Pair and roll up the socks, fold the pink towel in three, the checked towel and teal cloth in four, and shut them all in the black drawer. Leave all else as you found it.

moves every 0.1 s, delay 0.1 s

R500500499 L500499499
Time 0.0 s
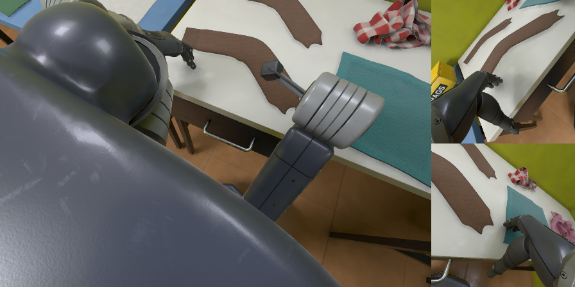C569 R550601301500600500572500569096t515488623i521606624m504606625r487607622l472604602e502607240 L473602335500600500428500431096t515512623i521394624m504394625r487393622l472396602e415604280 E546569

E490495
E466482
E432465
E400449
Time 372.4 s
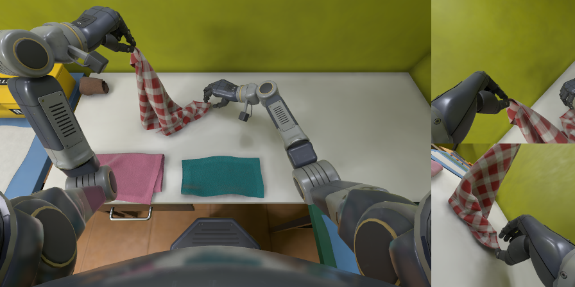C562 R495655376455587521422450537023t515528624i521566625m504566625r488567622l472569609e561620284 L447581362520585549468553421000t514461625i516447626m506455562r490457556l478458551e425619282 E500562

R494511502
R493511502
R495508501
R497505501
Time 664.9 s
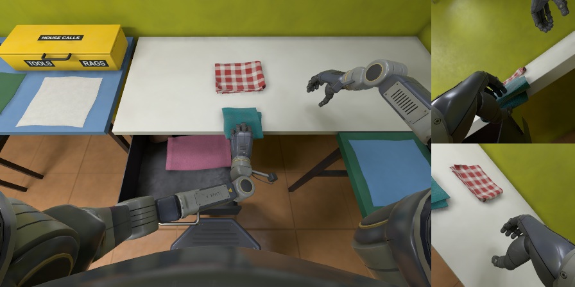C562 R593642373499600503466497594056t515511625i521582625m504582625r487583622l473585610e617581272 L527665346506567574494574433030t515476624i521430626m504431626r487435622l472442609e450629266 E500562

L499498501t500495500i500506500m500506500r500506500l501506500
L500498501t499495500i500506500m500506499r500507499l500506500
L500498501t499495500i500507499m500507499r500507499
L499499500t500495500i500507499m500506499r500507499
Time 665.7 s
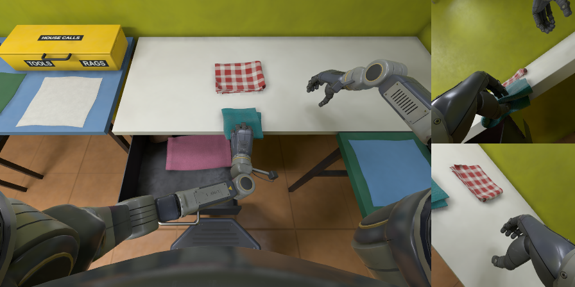C562 R593642373499600503466497594056t515511625i521582625m504582625r487583622l473585610e617581272 L528664347506567574494574433011t515468625i521441626m504442627r487446623l472452609e450629266 E500562

Lt500496499m500503498
Lt502481494i499511496m501507496r501505498l500499500
Lt504467487i498518492m501511494r501507497
Lt505459480i498523489m501513494r501508496
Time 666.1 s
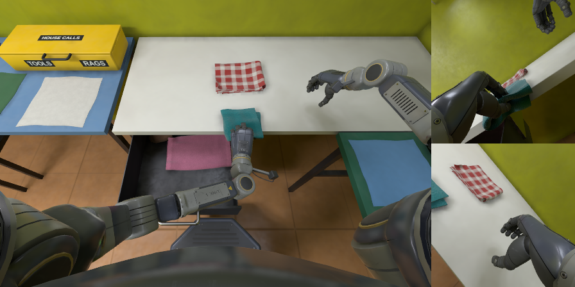C562 R593642374499600503466497594056t515511625i521582625m504582625r487583622l473585610e617581272 L528663348506567574494574434006t515465625i522443627m504445626r487450623l472451609e450629266 E500562

Lt505462481
hold
Lr502506497
hold
Lt505469485i500518492m501509495r501502499l499497501
L498504498t502494497i501498499m501492500r499484502l496484503
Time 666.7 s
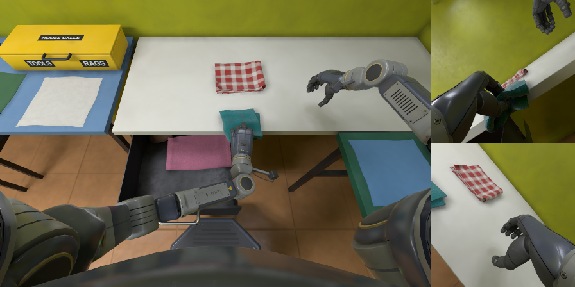C562 R593642374499600503466497594056t515511625i521582625m504582625r487583622l473585610e617581273 L528663348506567574494574434003t514463625i519443627m503445626r487451622l472450610e450629267 E500562

Lt501524501i502478500m501476500r499466501l498466501
L499504499t501535501i502474500m501473500r499466500l502466498
L499503499t500535500i501471498m501477499r502476498l502478497
Lt500517499i501481498m500485499r502487498l502489497
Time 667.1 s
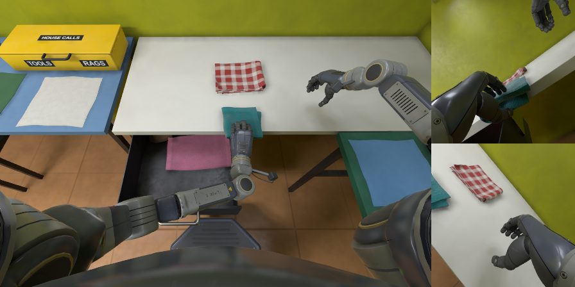C562 R593642373499600503466497594056t515511625i521582625m504582625r487583622l473585610e617581272 L527665347506567574494574433061t515492625i521416626m504417626r486416623l471413610e450629266 E500562

L499500497499500500500t500505499i500493499m500493499l502494498
L499500497l502497499
L499501498i500502500
L500501499
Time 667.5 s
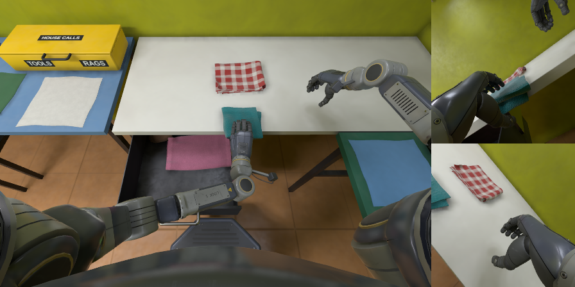C562 R593642373499600503466497594056t515511625i521582625m504582625r487583622l473585610e617581272 L527666346506568573494573432073t515497624i521409625m504410625r488409622l473408608e450630266 E500562

L500501499i500501500
L499501501499500500500
L498501502
L498501502
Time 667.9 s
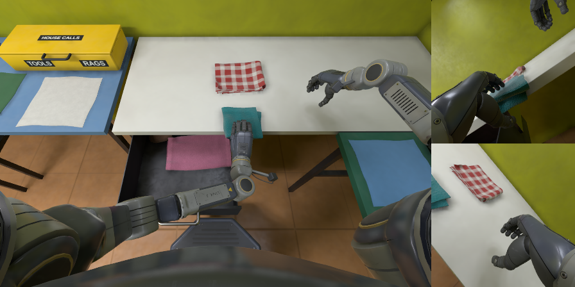C562 R593642373499600503466497594056t515511625i521582625m504582625r487583622l473585610e617581272 L527666347506569572494573432072t515497624i521410625m504410625r488409622l473408608e450629266 E500562

L499502502
L499501502
L499501502499500500500
L499501503
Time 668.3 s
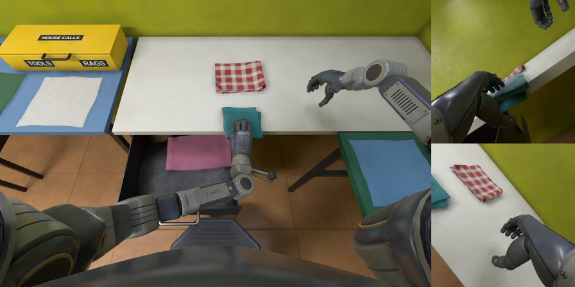C562 R593642373499600503466497594056t515511625i521582625m504582625r487583622l473585610e617581272 L527667348506569572494573431072t515497624i521410625m504410625r488409622l473408608e451629267 E500562

L499501503
L499502502
L499502502499500500500
L499501502
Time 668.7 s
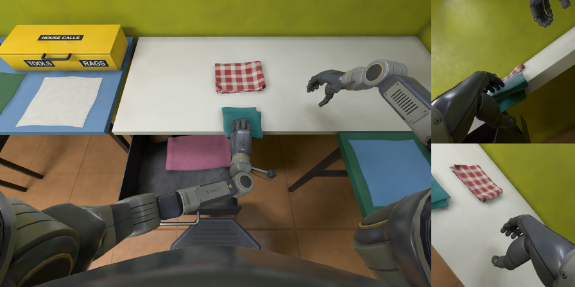C562 R593642373499600503466497594056t515511625i521582625m504582625r487583622l473585610e617581272 L527668349506570571494572431072t515497624i521410625m504410625r488409622l473408608e451629268 E500562

L499501503
L499502503
L499502502499500500500
L498502502
